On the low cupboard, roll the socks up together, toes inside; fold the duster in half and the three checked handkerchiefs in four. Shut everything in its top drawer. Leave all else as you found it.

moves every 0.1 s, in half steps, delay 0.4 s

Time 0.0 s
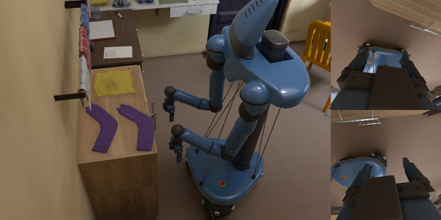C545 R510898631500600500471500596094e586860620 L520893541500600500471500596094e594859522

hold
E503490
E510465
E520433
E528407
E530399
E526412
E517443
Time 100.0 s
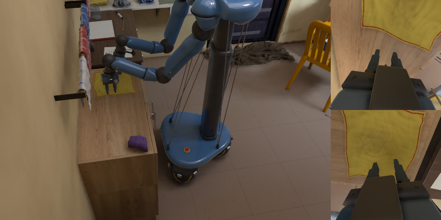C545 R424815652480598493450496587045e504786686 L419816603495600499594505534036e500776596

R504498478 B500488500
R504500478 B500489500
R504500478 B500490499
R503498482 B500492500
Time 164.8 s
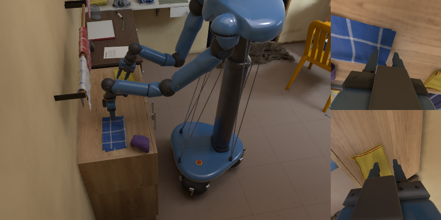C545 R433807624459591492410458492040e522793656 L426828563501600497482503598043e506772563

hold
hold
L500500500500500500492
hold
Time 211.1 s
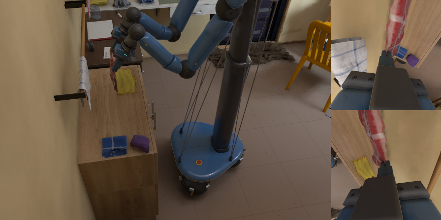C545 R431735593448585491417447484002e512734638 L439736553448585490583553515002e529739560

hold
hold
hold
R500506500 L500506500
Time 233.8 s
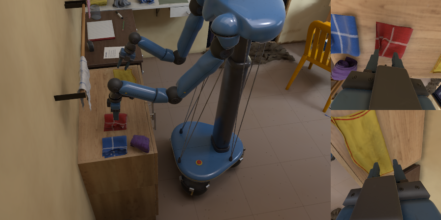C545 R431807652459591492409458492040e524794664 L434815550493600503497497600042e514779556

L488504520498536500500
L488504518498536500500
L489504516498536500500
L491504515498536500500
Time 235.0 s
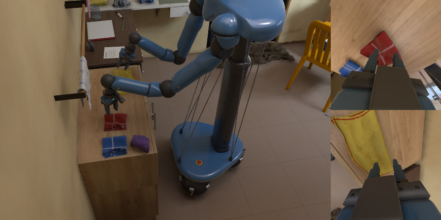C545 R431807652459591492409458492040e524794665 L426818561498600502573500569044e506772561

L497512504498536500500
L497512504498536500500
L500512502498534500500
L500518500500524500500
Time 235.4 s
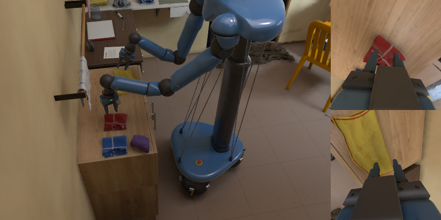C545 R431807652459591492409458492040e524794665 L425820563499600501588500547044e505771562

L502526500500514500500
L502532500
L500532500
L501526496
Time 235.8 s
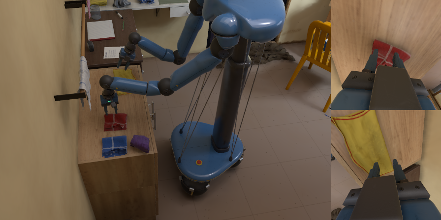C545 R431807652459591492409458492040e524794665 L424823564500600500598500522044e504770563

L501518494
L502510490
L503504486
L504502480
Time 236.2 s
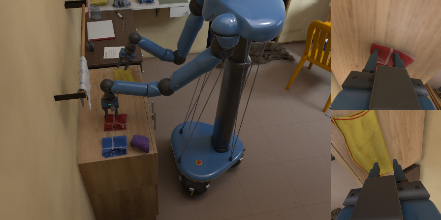C545 R431807652459591492409458492040e524794665 L424830564500600500598500518044e504770563

L504500476
L507498473
L506498471
L506500469
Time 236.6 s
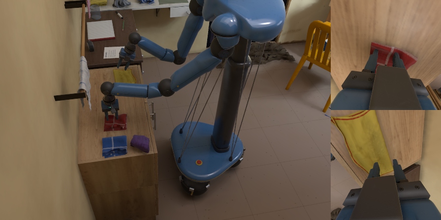C545 R431807652459591492409458492040e524794665 L425832562500600500598500518044e505771562

L506500471
L506500471
L506498471
L506498471
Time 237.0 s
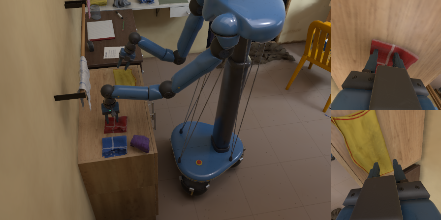C545 R431807652459591492409458492040e524794665 L426832555500600500598500518044e506772559

L506500469
L508500469
L506500469
L506500471
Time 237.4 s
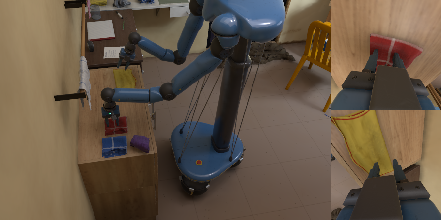C545 R431807652459591492409458492040e524794665 L427832549500600500598500518044e507772556

L504498476
L503498482
L502494488
L501482492
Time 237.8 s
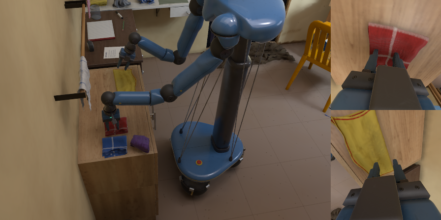C545 R431807652459591492409458492040e524794665 L428832542500600500598500518044e508773553

L501466494
L501452496
L500446498
L500464498
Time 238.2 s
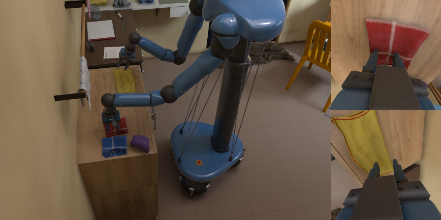C545 R431807652459591492409458492040e524794665 L429831538500600500598500518044e508773551

hold
L502500500
hold
R501498496 L504498503500500502496
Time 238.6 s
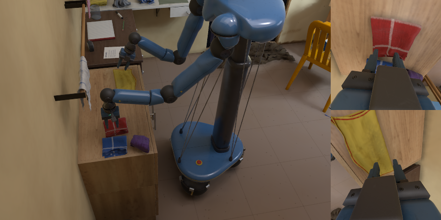C545 R431807652459591492409458492040e524794665 L429821537499600500598501518044e508773551

R500490480502498502500 L512480512498500512500
R499482463502496502500 L524458523496500524500
R500478455502496502500 L531450528495500528500
R501476453502494502500 L533448531495500528500
R501478453502494502500 L533448529494500529500
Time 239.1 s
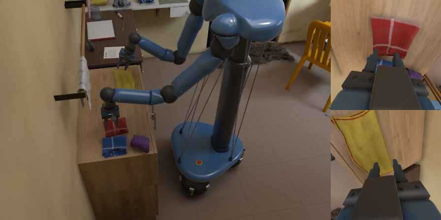C545 R431807651459591492409458492040e524794664 L429821537499600500598501518044e508773551

R498480455502496500500 L531448528494500529500
R499478453502496500500 L531450528495500528500
R500478457502494502500 L528452526495502526500
R501488474 L517470517497502516500
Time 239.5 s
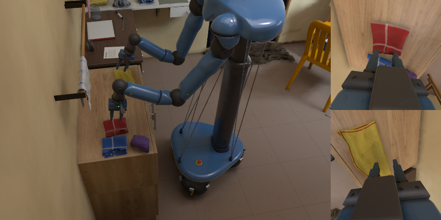C545 R431804643458590492410457489040e521793661 L434812542483598497597518518040e520783555

hold
hold
L498500500
hold
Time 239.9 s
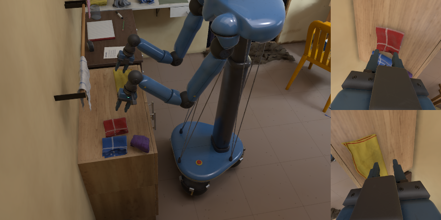C545 R430799632457590492412456484040e518792657 L442799549459591492590541516040e533790559

R500494500 L502494500
R502482500e498484500 L502484500e502486500
R502472500e500470500 L500472500e502472500
R500464500e502462500 L500462500e502462500
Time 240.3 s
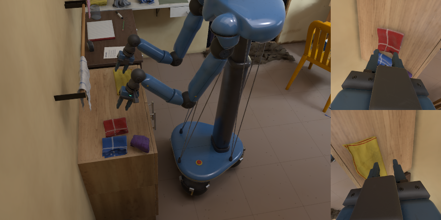C545 R430798631457590492412456484040e518791657 L443798550457590492589543516040e534790559

R500456500e498458500 L502456500e500460500
R500446500e494456497 L500446500e496456499
R500450500e494456497 L500450500e496458499
R500456500e498458500 L500456500e500460500
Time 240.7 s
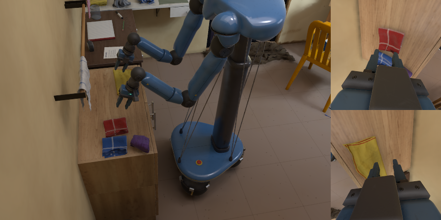C545 R430794631457590492412456484040e518788657 L443795550457590492589543516040e533787559

R502460500e500460500 L500460500e502460500
R502462500e502460500 L500462500e502460500
R500462500e500460500 L500462500e504460501
R500458500e500458500 L502460500e502460500
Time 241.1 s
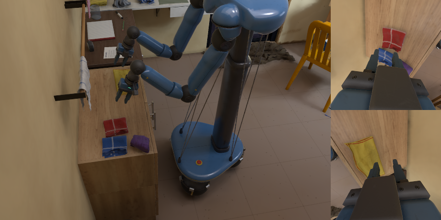C545 R430784631457590492412456484040e517779657 L443784550457590492589543516040e532778559

R500458500e498458500 L502458500e502460500
R500458500e498460500 L500458500e500460500
R500462500e500460500 L500460500e502462500
R502462500e502460500 L500462500e502460500
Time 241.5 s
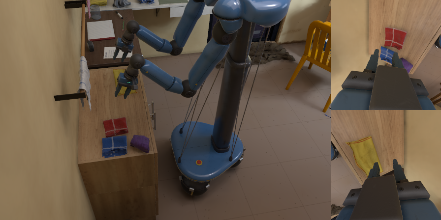C545 R430775631457590492412456484040e517770657 L443775550457590492589543516040e532768559

R502458500e500458500 L500458500e502460500
R500456500e498458500 L500456500e500460500
R500458500e498460500 L500458500e502460500
R500460500e500460500 L500462500e502462500
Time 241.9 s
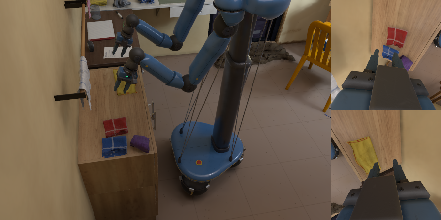C545 R430767631457590492412456484040e517761657 L443767550457590492589543516040e532759559

R500462500e500460500 L500462500e502462500
R500464500e502462500 L502464500e504462501
R502472500e506462501 L502470500e508464500
R502482500e506474501 L500480500e508474500
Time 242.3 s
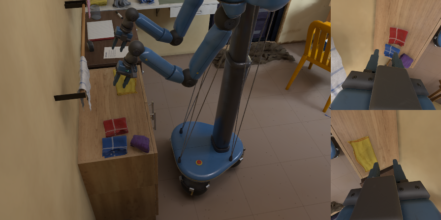C545 R430757631457590492412456484040e517751657 L443757550457590492589543516040e532750559

hold
R500498500
hold
hold
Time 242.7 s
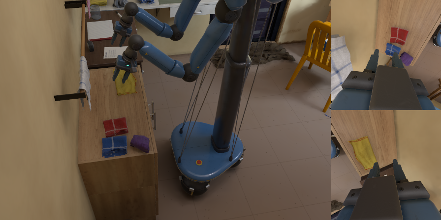C545 R430749631457590492412456484040e517743657 L443749550458590492589543516040e533742559

hold
hold
B500505500
B500514500
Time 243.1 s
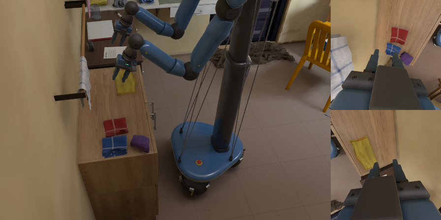C545 R430748631457590492412456484040e518742657 L443748550458590492589543516040e533741559

B500524499
R502498490502500500500 B500533499
B500542500
B500548500
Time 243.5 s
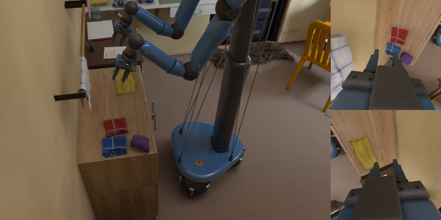C545 R430748631457590492412456484040e518742656 L443748549458590492589543516040e533741558

B501552499
B501555499
B500556499
B500555499
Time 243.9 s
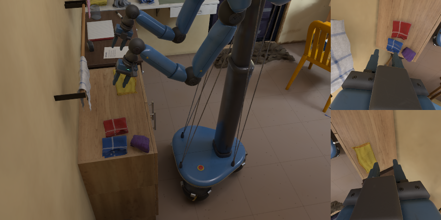C545 R433748618457590492412456484040e520742643 L445748536458590492589543515040e536740545

B500552500
B500549500
R500498502 B500543499
B501536499
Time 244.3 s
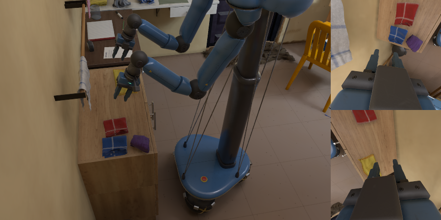C545 R437748593457590492412456484040e525742619 L449748512458590492589543515040e540740521

B501528500
B500519500
B500508500
hold
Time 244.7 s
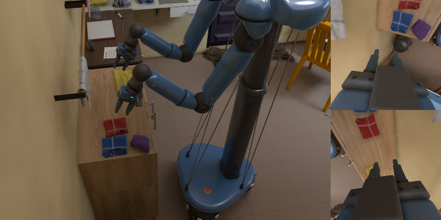C545 R441748572456590493412456484040e529742598 L453748490457590493589543515040e544740500

hold
hold
hold
hold
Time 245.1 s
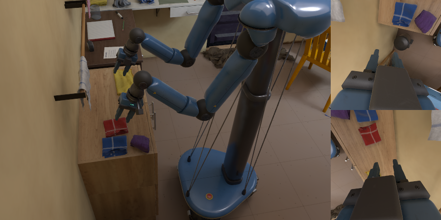C545 R443748562456590493412456484040e530742589 L455748481457590493589543515040e545741491

R497454483497500514500 L495456507499500514500
R493410474493500525500 L488412522497500528500
R491398474493500527500 L486400530497498530500
R488406477493500525500 L484406530497498526500
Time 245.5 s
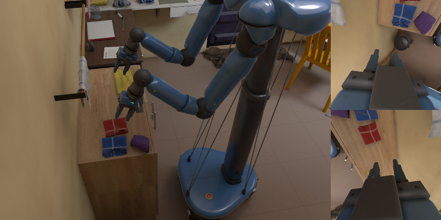C545 R442748565456590492412456485040e530742589 L454748483457590492589543515040e545740491

R482416474494500523500 L480414529498500524500
R477424471494500521500 L479424527500500524500
R477436469495498515500 L478436522501500516500
R475444469 L476444522
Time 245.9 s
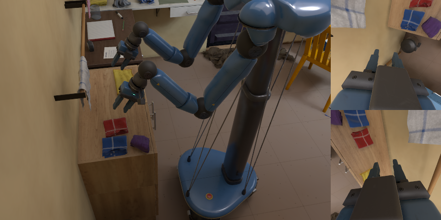C545 R441736560446584490418445486040e528740586 L453736485446584491582555515040e543740493

R470450466499500496500 L467450524503500496500
R464454465500500490500 L455454526504500491500
R458458466501498486500 L444458526505500487500
R453464467501498484500 L441464522505502487500
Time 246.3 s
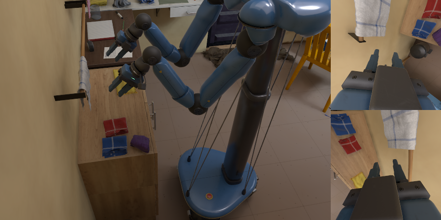C545 R437716554432572485429431489040e522737582 L448716492431572490570570515040e537737496

R452472471501500484500 L442472516505502485500
R456480476503500484500 L448480509505500485500
R461488483503498486500 L455488502505500485500
R463494489501498486500 L460496497503502484500
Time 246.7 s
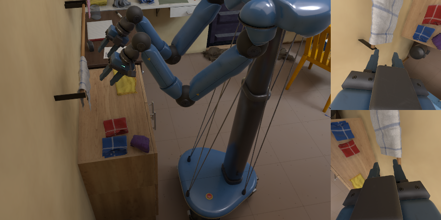C545 R429706546437576485425435488040e508726574 L438706498436576491574565516040e522726499

R465500493503500484500 L463500493503502484500
R463504493503500482500 L465502493503502482500
R465504493504498480500 L465504493504502480500
R467504494504498480500 L467504494504500480500
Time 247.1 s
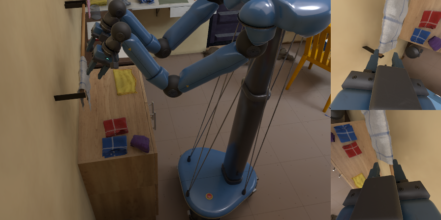C545 R419701540447584486417445487040e497713570 L426701500445584495582555518040e510713499

R472504495506500479500 L475504493502500478500
R480504496506500479500 L482504497502502476500
R490506498504500478500 L488506498502502476500
R496510499506500479500 L496510499502500478500
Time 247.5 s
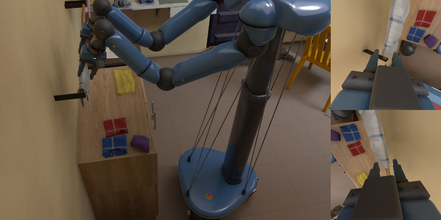C545 R411702539457590488411456485040e489702569 L419702499456590497588544518040e502702497

R500512502508500477500 L502514500502500478500
R504514503509500475500 L504514499500500476500
R506516503509500475500 L504514499500500476500
R504514501508500477500 L504514501500500478500
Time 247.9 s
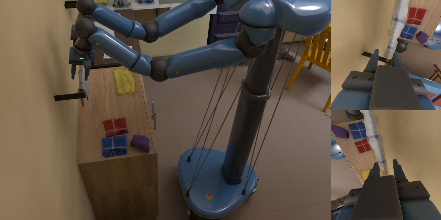C545 R406703538473596491405472483040e483689568 L413703497473596499595527518040e496689496

R504506501505500487500 L504508501501500486500
R504500501
hold
hold
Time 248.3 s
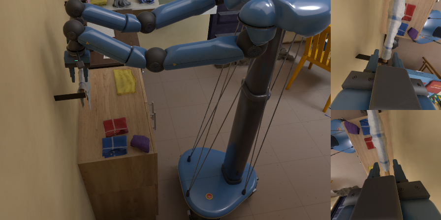C545 R406707538494600498402494482040e479676567 L414707497493600500598506518040e492677496

hold
hold
hold
R500500502 L500500502
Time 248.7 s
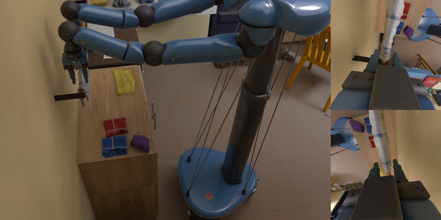C545 R406708538500600500402500482040e478670566 L414708497500600501598500518040e491671495

R502500502
hold
L502498500
hold
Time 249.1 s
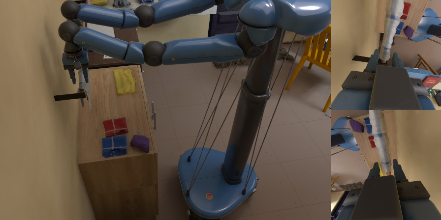C545 R406708538500600500402500482040e478670566 L414708497500600501598500518040e491671495

R502506502500498500504 L502506500498500500504
R501516504 L502516502
R499526504 L499526504
R500528502 L499530504
R502528502 L500528502
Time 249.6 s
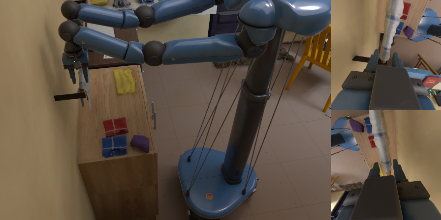C545 R406708538500600500402500482040e478671567 L414708498500600501598500518040e491671496

R502524500 L500522500
R500514500 L502514498
hold
hold
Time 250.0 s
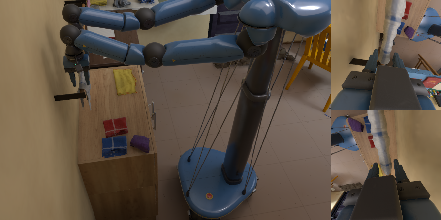C545 R406713539500600500402500481044e479674567 L414713498500600500598500518044e492674496

hold
R502500500500500500497 L500498502500500498497
R502500500500500500496 L500500502500500498496
hold
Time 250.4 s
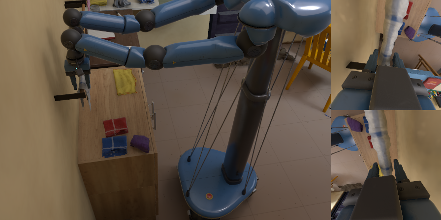C545 R406717539500600500402500481044e479676567 L414717498500600500598500518044e492676496

R500500500500500500497
hold
R502498500500500500497 L502498498500500502497
hold
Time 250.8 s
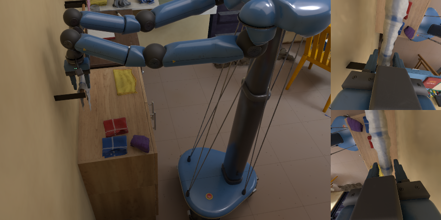C545 R406717539500600500402500481040e479677567 L414717498501600500598499518044e492674496

R500498500500500500497 L500498500500500500497
hold
R500500500500500500497 L502500500500500500497
L502500500
